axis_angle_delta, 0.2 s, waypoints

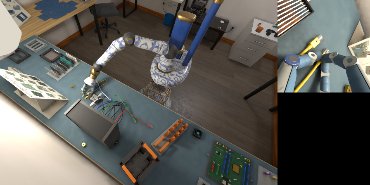R 598 -499 18, 76 -13 -64, 17 -91 38, 4, tips 0 -13 145, 3 2 141, -10 9 145. Base. Camera 915 91 953, -49 -18 -85, -44 89 7

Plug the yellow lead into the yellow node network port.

position: 0.0 0.0 0.0; rotation: -0.82 0.58 -0.01 0.1; gripper: 0.0; thumb: 0.0 0.7 -0.3; index: -0.1 -0.1 0.0; middle: 0.7 -1.0 -0.5
base: 0.0 0.0 0.0
